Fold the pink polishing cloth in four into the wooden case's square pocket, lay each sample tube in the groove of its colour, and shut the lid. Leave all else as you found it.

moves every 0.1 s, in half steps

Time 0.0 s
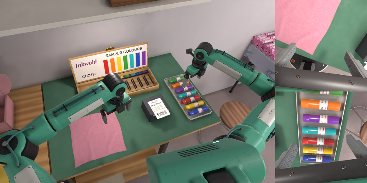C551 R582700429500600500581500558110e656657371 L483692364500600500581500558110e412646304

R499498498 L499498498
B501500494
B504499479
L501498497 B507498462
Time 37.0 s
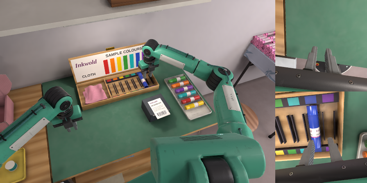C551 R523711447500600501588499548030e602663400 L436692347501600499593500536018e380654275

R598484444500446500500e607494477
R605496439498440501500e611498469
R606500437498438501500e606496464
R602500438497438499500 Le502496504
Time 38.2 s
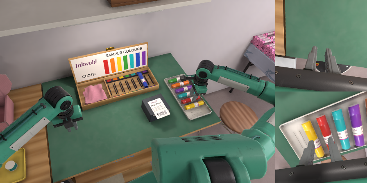C551 R587713410499600501477499597030e666656364 L437692347500600499593500537018e380654275

R552532468497462499500
R525522483499478498500
R508508492500492500500
hold
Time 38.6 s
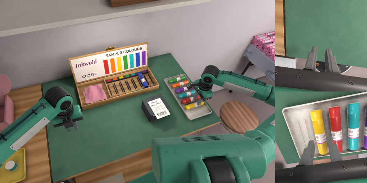C551 R591717408499600500463499593030e670655357 L436692347500600499593500537018e380654275

hold
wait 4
R497498499
hold
hold
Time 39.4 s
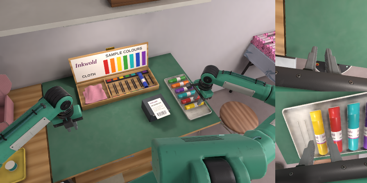C551 R591717408499600500464500593030e670655358 L437692347500600499593500537018e380654275

hold
R493516494499502498503
R487534490
R490542491
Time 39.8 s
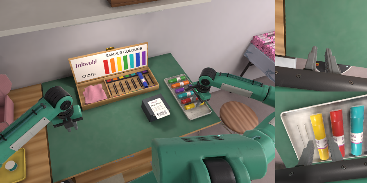C551 R589722407500600500465500594033e669656359 L436692347500600499593500537018e380654275

R496536495
R499520498
R499506498
hold
hold
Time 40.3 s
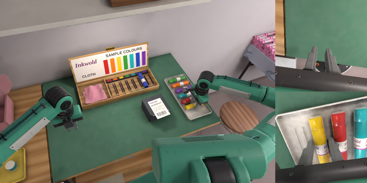C551 R589726407500600500465500594033e669657360 L437692347500600499593500537018e380654275

R499498498500500500467
hold
hold
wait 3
R501494497
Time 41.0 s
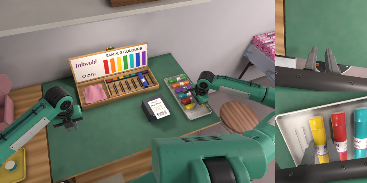C551 R589726407500600500465500594025e669657360 L437692347500600499593500537018e380654275

R501472497
R499446498500504500500
R497414499500518500500
R490396502500534500500
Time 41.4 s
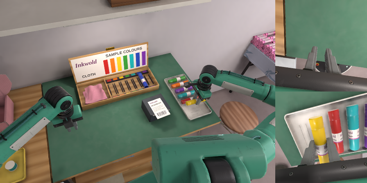C551 R589713407500600500473500596025e669656359 L437692347500600499593500537018e380654275

R457406511500544500500
R420432520499546498500e439500577
R391464530499546498500
R379484533502546499500
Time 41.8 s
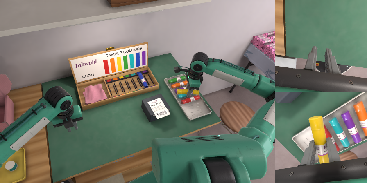C551 R572701412500600499506501600025e659655371 L436692347500600499593500537018e380654275

R377498532500546500500
R376498530500546500500
R375498533503548501500
R375498533503548501500
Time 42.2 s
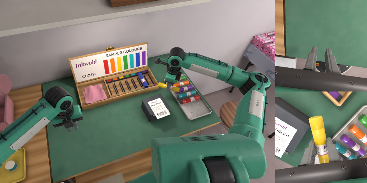C551 R546701419500600499539500592025e637658388 L436692347500600499593500537018e380654275

R377498532502546499500e380504554
R375500533500546500500e377498547
R376500534501546502500
R378500534503548501500
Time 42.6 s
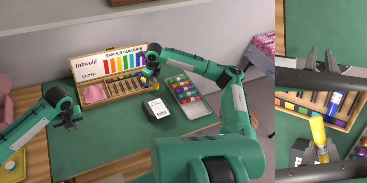C551 R520702426500600499567501574025e612659398 L436692347500600499593500537018e380654275

R378498534503548501500
R381504532503546501500
R395528529503544501500
R417552524503540501500
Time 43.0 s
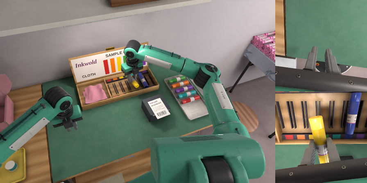C551 R496705432501600499588500548025e586659401 L436692347500600499593500537018e380653275

R444558517501532502500e433524495
R468546511501522502500e459516495
R487524505503512501500
hold
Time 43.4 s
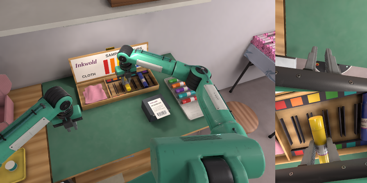C551 R489713435500600500593500536025e577663400 L436692347500600499593500537018e380653275

hold
hold
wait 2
R504498500
hold
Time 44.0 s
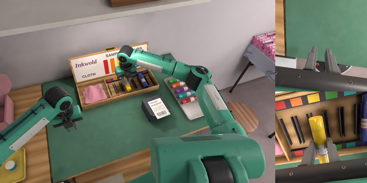C551 R490713435500600500593500536025e577663400 L436692347501600499593500537018e380654275

hold
hold
R496512512
R490526524
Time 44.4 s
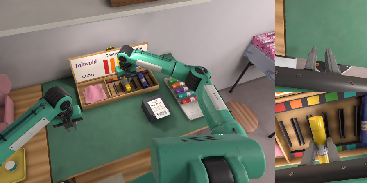C551 R489715437500600500593500536025e576663400 L436692347500600499593500537018e380654275

R490536524
R494538518500498500500
R499534507
R501528502
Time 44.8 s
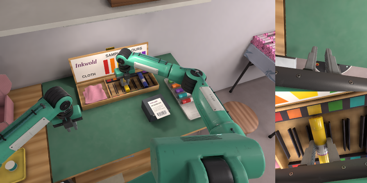C551 R488723440500600499593500537025e572667399 L436692347500600499593500537018e380654275

R502514499
hold
R501500497
hold
R501500497500500500510
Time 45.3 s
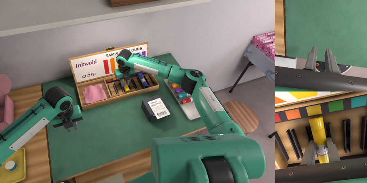C551 R488724440500600500593500537025e572668399 L436692347500600499593500537018e380654275

R501500497500500500505
hold
hold
R502496499
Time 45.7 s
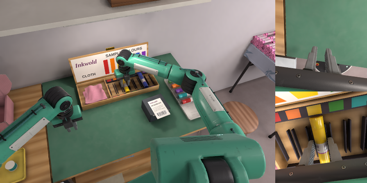C551 R488724440500600500593500537030e572668399 L436692347500600499593500537018e380654275

R502474499
R506446498
R527422493501492502500
R556418488500482500500e556464509
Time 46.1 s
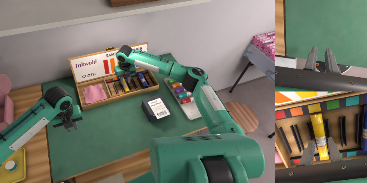C551 R489715439500600500592500538030e575664400 L436692347501600499593500537018e380654275

R591440479498466501500e593470509
R617474473498452501500
R630496470498444501500
R630498470500442500500
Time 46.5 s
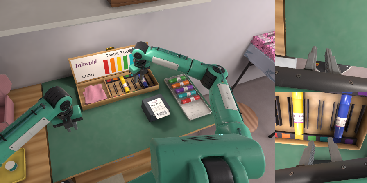C551 R511708435499600500576500565030e598661401 L436692347501600499593500537018e380654275

R630500470499444498500
R632500469499444498500
R630500468497442499500e618492462
R631498467497442499500
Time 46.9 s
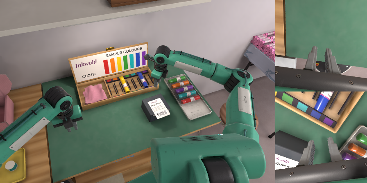C551 R538708429500600500544500590030e625660394 L436692347501600499593500537018e380654275

R630498468497442499500
R630498470500442500500
R632500469500442500500
R628502469500444500500
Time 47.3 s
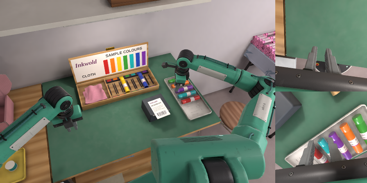C551 R565708423500600500504500600030e649659380 L436692347500600499593500537018e380654275

R616520471499446498500
R598538476499450498500
R570544482497462499500e544492454
R543538489500474500500
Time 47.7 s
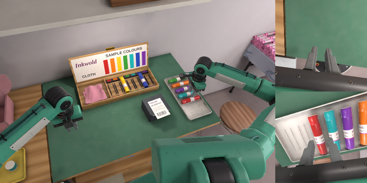C551 R585714418500600500470500595030e663657366 L437692347500600499593500537018e380654275

R517522495500486500500
R505508496
hold
hold
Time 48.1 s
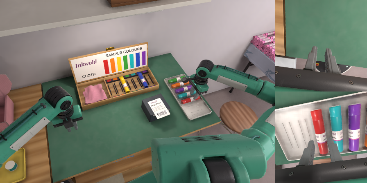C551 R588718417500600500464500593030e665657365 L436692347500600499593500537018e380654275

hold
hold
R497498497
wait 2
R499496498
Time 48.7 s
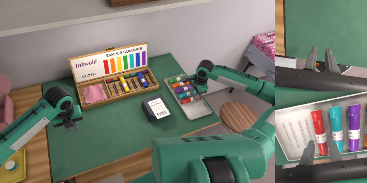C551 R588718417500600500464500593030e665657365 L436692347500600499593500537018e380654275

hold
hold
R491518495500500500503
R484536494500502500500
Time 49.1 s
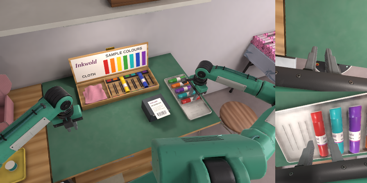C551 R586720417500600499464501593033e664657365 L437692347500600499593500537018e380654275

R487542495
R495536498
R499520498
hold
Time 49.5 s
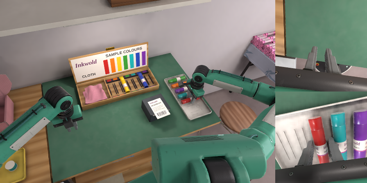C551 R585726417500600499465501594033e663659367 L437692347500600499593500537018e380654275

hold
hold
R499498498502500499467
hold
hold
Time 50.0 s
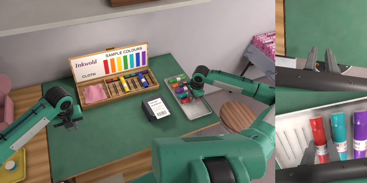C551 R585726417501600500465500594025e663659367 L437692347500600499593500537018e380654275

hold
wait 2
R501482497
R501456497500502500500
R497422499500512500500
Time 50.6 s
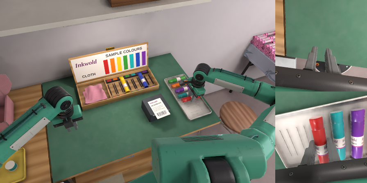C551 R585721417500600500466500594025e664659366 L437692347500600499593500537018e380654275

R491392499500528500500
R464394502500540500500
R420424505500544500500e443496561
R383460510499546498500e413502584
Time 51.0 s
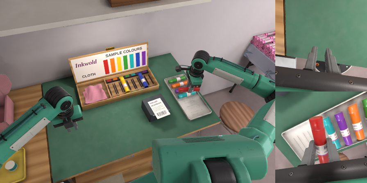C551 R574702418500600500494500600025e659656372 L437692347500600499593500537018e380654275

R364484511499546498500e396506589
R361496510500546500500e387510582
R361498510501546502500e384508574
R361498510501546502500e380502565
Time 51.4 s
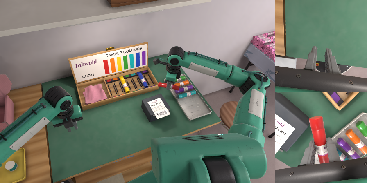C551 R546702420501600499527501596025e636657389 L437692347500600499593500537018e380653275

R363498509502546499500e376504556
R359496511502546499500
R364500511503546501500
R362500512501546502500
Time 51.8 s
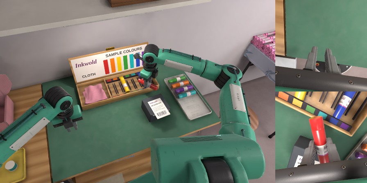C551 R517702423501600500557500582025e610658399 L436692347500600499593500537018e380654275

R362498512501546502500
R364498511503546501500e359496509
R364498511503546501500e357492499
R372514510503544501500e364498490
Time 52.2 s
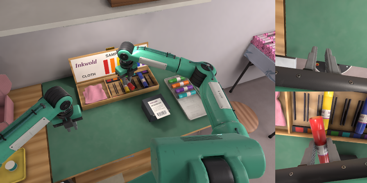C551 R488702425501600499581500559025e581657401 L436692347500600499593500537018e380653275

R387540510501542502500
R415554509501536502500
R448556506501528502500
R476540504503518501500
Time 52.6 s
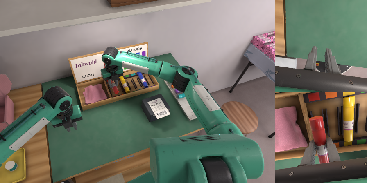C551 R471712427500600499593500538025e561661397 L436692347501600499593500537018e380654275

R494520500
hold
hold
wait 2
R504498500
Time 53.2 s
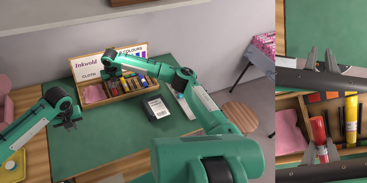C551 R471714427500600500593500536025e559663397 L436692347501600499593500537018e380654275

R505498502
hold
hold
hold
R498512512
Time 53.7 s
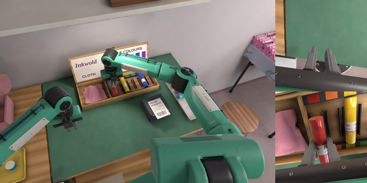C551 R471714427500600500593500536025e560663397 L436692347501600499593500537018e380654275

R493526525
R493536525
R494536518
R499534507
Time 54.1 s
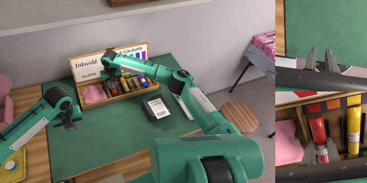C551 R469720432501600499593500536025e555665395 L436692347501600499593500537018e380654275

R501528502
R502514499501502502500
hold
R504500498
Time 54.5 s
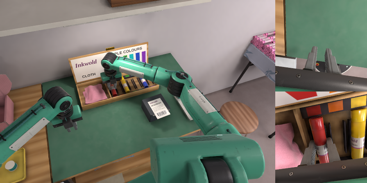C551 R469724433500600500593500536025e555667395 L436692347501600499593500537018e380654275

R504500498
R504500498500500500510
R504500498500500500505
hold
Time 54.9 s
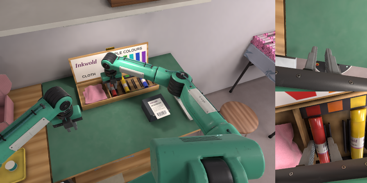C551 R469724433500600500593500536030e555667395 L436692347501600499593500537018e380654275

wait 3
R502496499
R502472499e494482500
R508446499500498500500e504466505
R540430496500486500500e541466515
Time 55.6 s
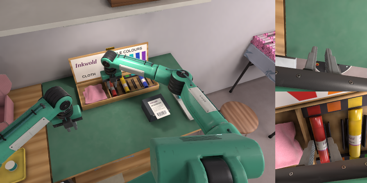C551 R469719433500600500593500536030e556664396 L436692347501600499593500537018e380654275

R579436493500474500500
R615460495500460500500
R634484494498450501500
R642498493498446501500
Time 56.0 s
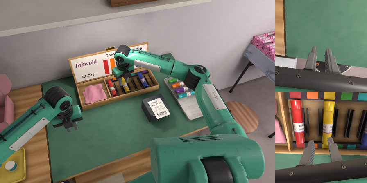C551 R490711432500600501581500559030e578662401 L436692347501600499593500536018e380654275

R642500493498446501500e639498501
R641498491499446498500e629498492
R641498491499446498500e631496482
R641498491500446500500
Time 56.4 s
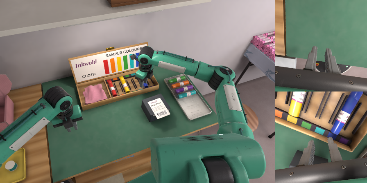C551 R519710430500600501552500585030e607661399 L436692347501600499593500537018e380654274

R640500492498446501500
R642498493499444498500
R640500492499446498500
R640498492499446498500e609488444
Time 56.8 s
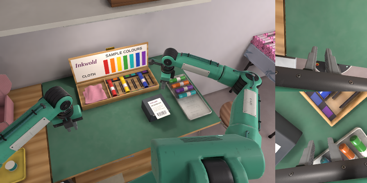C551 R548711429500600500516500599030e633661390 L436692347501600499593500537018e380654275

R635498491500448500500e604486437
R635506491500448500500e594486435
R624518492497450499500
R597528494499458498500
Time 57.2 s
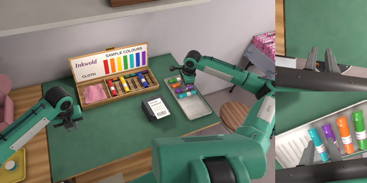C551 R575712428500600500479500598030e654658376 L437692347500600499593500537018e380654275

R565534495500470500500
R531522496500484500500
R510508498
hold
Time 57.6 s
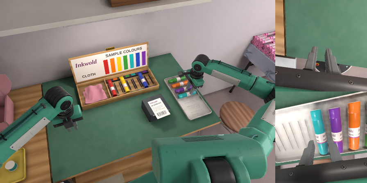C551 R584718427500600500465500594030e659658371 L436692347500600499593500537018e380654275

hold
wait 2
R498496496
R496496495
hold
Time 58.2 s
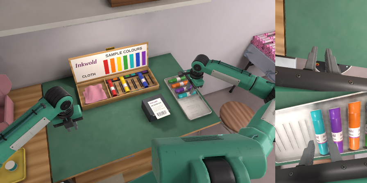C551 R584717427500600500465500594030e659658371 L437692347500600499593500537018e380654275

hold
hold
R494516496500500500503
R487536495
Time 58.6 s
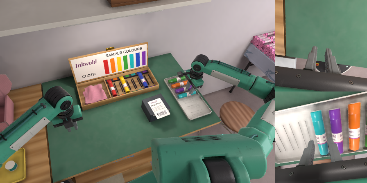C551 R583718427500600500465500594033e659659372 L437692347500600499593500537018e380654275

R490544496502502499500
R495536498502502499500
R498520496
hold
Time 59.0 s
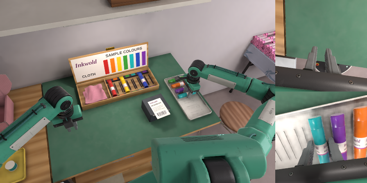C551 R582726426500600500466500594033e657661372 L437692347500600499593500537018e380654275

hold
hold
R499498498500500500467
hold
hold
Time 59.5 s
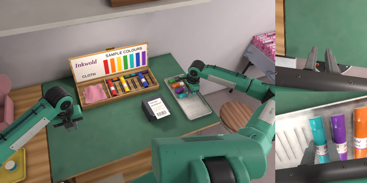C551 R582726426500600500466500594025e657661373 L436692347500600499593500537018e380654275

hold
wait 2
R499484498
R499462498
R492438501500512500500
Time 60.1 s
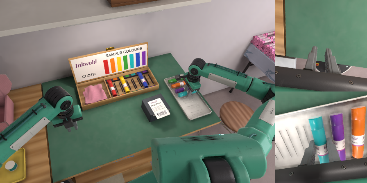C551 R581722426500600500466500594025e658660372 L437692347500600499593500537018e380654275

R474424504500534500500
R447432509500550500500
R419458514500556500500e436494555
R404484518499556498500
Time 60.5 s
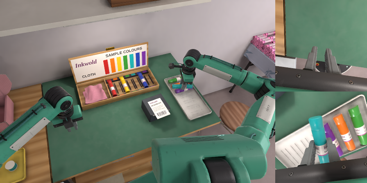C551 R569711429500600500501500600025e651658379 L437692347500600499593500537018e380654275

R398496521499556498500
R399498518502556499500
R399498518503558501500
R397496519503558501500
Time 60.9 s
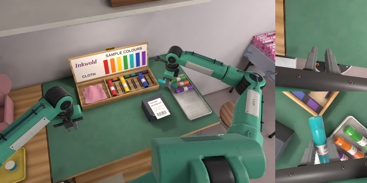C551 R548711434500600500541500591025e633660390 L436692347500600499593500537018e380654275

R397498519500556500500
R399498518500556500500
R399498518500556500500e402500530
R401500517503556501500e402496525
